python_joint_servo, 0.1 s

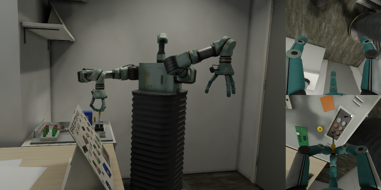R joints 80 56 -80 127 -133 117 80, 393 -255 145, 0 0 -100, -66 75 0, 9, tips 0 -13 131, 11 6 132, -11 6 131. L joints 99 1 65 106 17 143 101, 330 501 333, 0 0 -100, 0 -100 0, 142, tips 0 82 147, 71 -41 147, -71 -41 147. Torso joints 321. Base. Camera 1593 737 470, -86 -48 -13, -49 87 3
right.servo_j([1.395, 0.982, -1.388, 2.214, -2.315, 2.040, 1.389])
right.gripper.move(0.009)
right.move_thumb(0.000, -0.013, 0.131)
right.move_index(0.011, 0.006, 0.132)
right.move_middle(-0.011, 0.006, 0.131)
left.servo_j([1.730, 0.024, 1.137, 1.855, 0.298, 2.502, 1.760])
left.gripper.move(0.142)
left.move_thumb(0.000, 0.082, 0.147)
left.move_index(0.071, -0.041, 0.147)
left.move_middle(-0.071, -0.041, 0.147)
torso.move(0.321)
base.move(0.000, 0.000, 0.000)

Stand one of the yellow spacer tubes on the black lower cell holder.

right.servo_j([1.384, 0.981, -1.389, 2.212, -2.318, 2.031, 1.391])
right.gripper.move(0.000)
right.move_thumb(0.000, -0.011, 0.130)
right.move_index(0.006, 0.003, 0.128)
right.move_middle(-0.005, 0.003, 0.128)
